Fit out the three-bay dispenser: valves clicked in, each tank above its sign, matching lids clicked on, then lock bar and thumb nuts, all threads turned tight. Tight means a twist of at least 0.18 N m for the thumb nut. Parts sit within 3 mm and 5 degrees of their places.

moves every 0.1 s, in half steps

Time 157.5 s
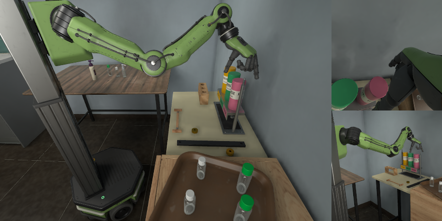C533 R570562406501600503576501435073t515488623i516606623m505544578r490540566e486548405

Rm501500496
Rm500500497
hold
hold
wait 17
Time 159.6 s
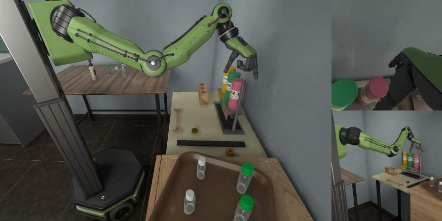C533 R570562406501600503576501435072t515488623i516605624m506543575r490540566e486548405

R487480488499506497500t500514501i499492501
R473462473497512495500t500517500i499488501
R460466460495518494500t500516496i500488500
R455486455495524496500t500512490
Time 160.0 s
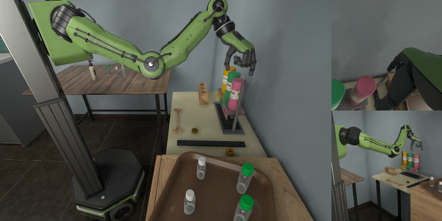C533 R564556401504600500569497428046t515506621i515591626m506543575r490540566e485548400

R455518450494530498500t501512484i500491488
R457542451494532500500t501510487i501488482
R457562455496534501500t500508492i501490484
R460574460496536499500t500503497i501491492
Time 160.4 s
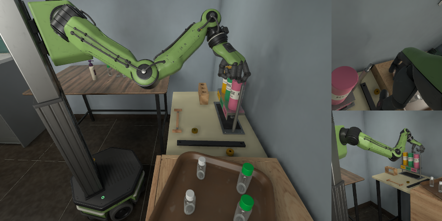C533 R555566391505600496550494414027t516518607i516577608m506543575r490540566e479552391

R460586467498536499500t500504499i500497498
R460592473500534500500t500502500i500498500
R461598477499532502500t500510498i501492497m500500498r500500498
R460600479499532502500t500501500i500498500m500500499r500500499
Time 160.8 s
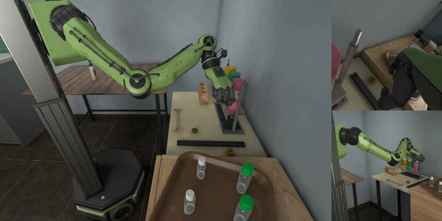C533 R547586385503600494528493404017t516525605i517570606m506543574r490541565e472560387

R461600477501532503500t501508498i502490497m500500498r500500498
R463600476501532503500t500496501i499503502m500500501r500500501
R467598477501532503500t500497501
R471594478502532501500
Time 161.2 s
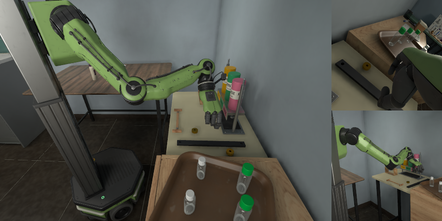C533 R539607380500600495504495400020t516523606i517571608m506543574r490540566e467566387

R481576481504530501500
R487556488503526503500
R495528494502514501500
R496510499500504500500
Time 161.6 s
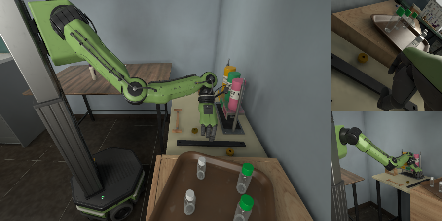C533 R537617378499600497490497401021t516522606i517572608m506543574r490541566e467568391

hold
R500498500
R502502501
R502520501502500501500
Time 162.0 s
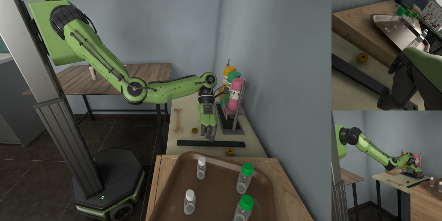C533 R537617378499600497490497401021t516522606i517572608m506543574r490541566e467568391

R500540500503500499500
R500548500503500499500
R500544500503500499500
R500534500503500499500t501504499i501496499m500500499r500500499
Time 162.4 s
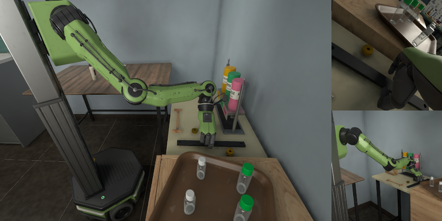C533 R537627378500600500490500401021t516522606i517572608m506543574r490541566e466569393

R500524500503500499500t500502500i500498500m501500500r500499500
R500512500t501505499i501495499m500500499r500500499
Rt500499500i500500501m500500501r500500501
hold
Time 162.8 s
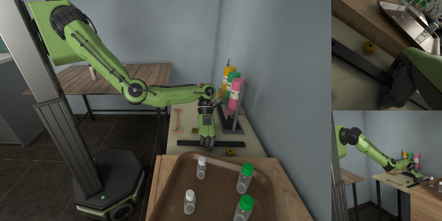C533 R537629378500600500490500401016t517525606i517568607m506543574r490540566e466570394

Rt500502501i500496501
hold
Rt500504500i500495500
Rt501504500i501495500
Rt500501499i500498499r500500499
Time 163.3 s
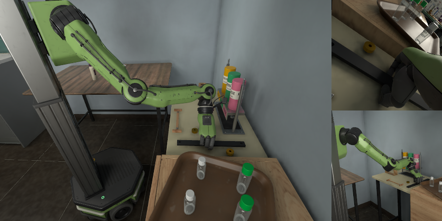C533 R537629378500600500490500401011t517528607i518564608m506543575r490540566e466570394

Rt500506497i501493497m500500497r500500497
Rt501511495i502489494
Rt501513495i502487494m500500497r500500497
Rt502514494i503486493m500500497r500500497
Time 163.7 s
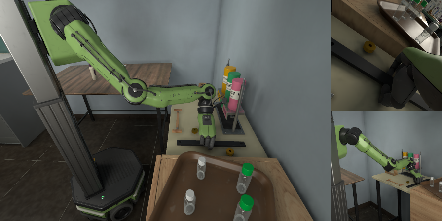C533 R537629378500600500490500401010t517528606i518564608m506543571r490540563e466570394

Rm500500497r500500497
Rm500500497r500500497
Rm500500497r500500497
hold
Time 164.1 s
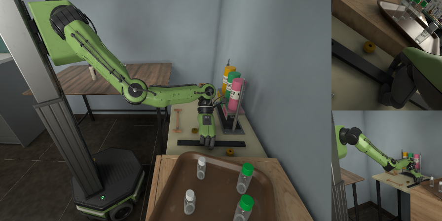C533 R537629378500600500490500401010t518529606i519564608m506543567r490540559e466570394

Rt500514494m500500497r500501497
hold
R500502500m500500497
Rm500501498r500501499
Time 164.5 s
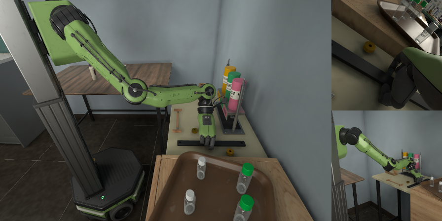C533 R537629378500600500490500401010t518529607i519564608m506544564r490541557e466570394

hold
hold
R497490501497498501500
R492476504497496503500
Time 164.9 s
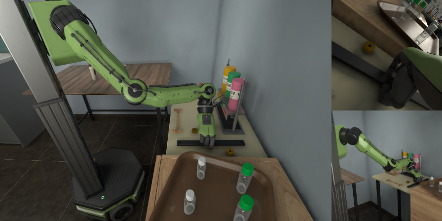C533 R536628378499600499491499400011t517529607i519564608m506544563r490542556e466570393

R481466513494486505500
R469464524494478506500
R462468534495470509500
R462472541497466510500
